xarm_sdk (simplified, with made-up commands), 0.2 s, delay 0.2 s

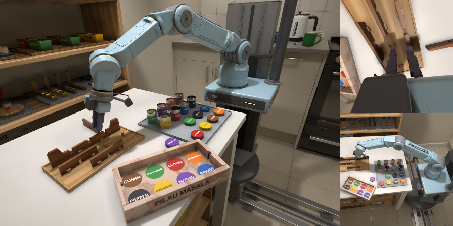R 774 -205 83, 31 -6 -95, -19 -98 0, 20. Base. Camera 1078 299 400, -72 -52 -46, -56 82 -3
arm.set_servo_cartesian([773.6, -204.7, 82.7, -180.0, -18.1, -10.7])
arm.set_gripper_position(235)
base.move(0.0, 0.0, 0.0)

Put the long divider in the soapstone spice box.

arm.set_servo_cartesian([783.8, -227.5, 66.9, -179.5, -20.3, -2.1])
base.move(0.0, 0.1, 0.0)
